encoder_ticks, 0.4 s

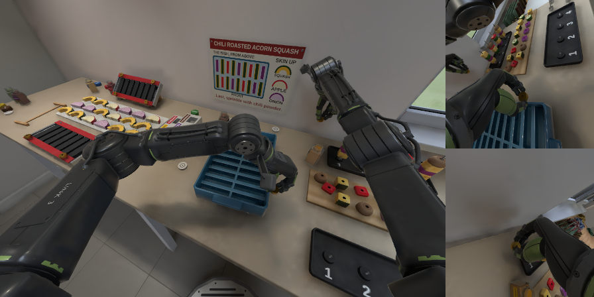R joints 85 20 -51 30 18 -93 71, 677 -416 140, -1 -1 -100, 29 -96 0, 11, tips 15 35 124, 23 60 125, 6 61 125, -10 43 56, -22 41 51. L joints 80 8 -78 103 75 -66 13, 358 -153 111, -1 0 -100, -15 99 0, 18, tips 15 -29 124, 24 -63 126, 7 -62 125, -10 -43 56, -22 -42 50. Torso joints 419. Base. Head 0 44. Camera 106 -5 512, 72 0 -70, 0 -100 0
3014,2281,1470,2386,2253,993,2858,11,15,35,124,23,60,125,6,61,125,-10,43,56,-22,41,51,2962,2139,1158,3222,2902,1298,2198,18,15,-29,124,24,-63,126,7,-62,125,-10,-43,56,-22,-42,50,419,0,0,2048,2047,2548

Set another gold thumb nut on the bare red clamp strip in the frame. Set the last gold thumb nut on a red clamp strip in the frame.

3013,2281,1470,2387,2253,992,2858,0,16,40,122,23,58,125,6,59,123,-10,43,56,-21,40,52,2962,2139,1158,3222,2902,1298,2198,4,16,-43,121,22,-55,123,6,-57,123,-10,-44,56,-22,-42,50,419,23,97,2049,2048,2548
